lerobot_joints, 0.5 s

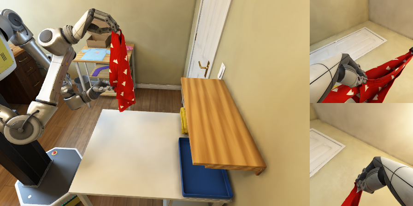R joints 51 16 -37 112 -31 -58 56, 701 9 1496, 92 22 -31, 30 8 95, 0, tips 18 46 134, 26 54 136, 6 51 136, -11 47 129. L joints 18 10 -45 108 99 67 -16, 645 32 1194, 90 -36 26, -32 -93 -19, 0, tips 18 -48 135, 26 -57 136, 8 -54 137, -11 -52 131. Torso joints 940. Base. Camera 870 -654 1697, 0 76 -65, 100 4 4
{"right_j1.pos": 51.0, "right_j2.pos": 16.3, "right_j3.pos": -36.7, "right_j4.pos": 111.7, "right_j5.pos": -30.9, "right_j6.pos": -57.5, "right_j7.pos": 56.1, "right_grip.pos": 0, "right_thumb_x.pos": 17.8, "right_thumb_y.pos": 46.1, "right_thumb_z.pos": 133.7, "right_index_x.pos": 25.7, "right_index_y.pos": 54.1, "right_index_z.pos": 135.7, "right_middle_x.pos": 5.7, "right_middle_y.pos": 51.5, "right_middle_z.pos": 135.9, "right_ring_x.pos": -11.2, "right_ring_y.pos": 46.8, "right_ring_z.pos": 128.8, "left_j1.pos": 18.1, "left_j2.pos": 9.9, "left_j3.pos": -44.7, "left_j4.pos": 107.6, "left_j5.pos": 98.7, "left_j6.pos": 67.3, "left_j7.pos": -15.7, "left_grip.pos": 0, "left_thumb_x.pos": 18.0, "left_thumb_y.pos": -47.9, "left_thumb_z.pos": 134.8, "left_index_x.pos": 25.9, "left_index_y.pos": -56.5, "left_index_z.pos": 136.1, "left_middle_x.pos": 7.6, "left_middle_y.pos": -53.6, "left_middle_z.pos": 136.8, "left_ring_x.pos": -11.1, "left_ring_y.pos": -51.6, "left_ring_z.pos": 131.4, "t1.pos": 939.5, "forward.pos": 0.0, "left.pos": 0.0, "turn_left.pos": 0.0}

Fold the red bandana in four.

{"right_j1.pos": 48.6, "right_j2.pos": 21.1, "right_j3.pos": -35.2, "right_j4.pos": 114.4, "right_j5.pos": -23.9, "right_j6.pos": -55.3, "right_j7.pos": 54.8, "right_grip.pos": 0, "right_thumb_x.pos": 22.8, "right_thumb_y.pos": 82.8, "right_thumb_z.pos": 112.9, "right_index_x.pos": 18.2, "right_index_y.pos": 29.0, "right_index_z.pos": 122.7, "right_middle_x.pos": 5.1, "right_middle_y.pos": 38.4, "right_middle_z.pos": 127.8, "right_ring_x.pos": -11.2, "right_ring_y.pos": 46.6, "right_ring_z.pos": 128.7, "left_j1.pos": 18.4, "left_j2.pos": 18.9, "left_j3.pos": -45.2, "left_j4.pos": 112.9, "left_j5.pos": 103.5, "left_j6.pos": 62.1, "left_j7.pos": -26.1, "left_grip.pos": 0, "left_thumb_x.pos": 23.5, "left_thumb_y.pos": -88.2, "left_thumb_z.pos": 111.4, "left_index_x.pos": 19.4, "left_index_y.pos": -32.3, "left_index_z.pos": 123.9, "left_middle_x.pos": 4.9, "left_middle_y.pos": -38.8, "left_middle_z.pos": 128.4, "left_ring_x.pos": -11.1, "left_ring_y.pos": -52.2, "left_ring_z.pos": 131.3, "t1.pos": 939.7, "forward.pos": 0.0, "left.pos": -0.1, "turn_left.pos": 0.0}
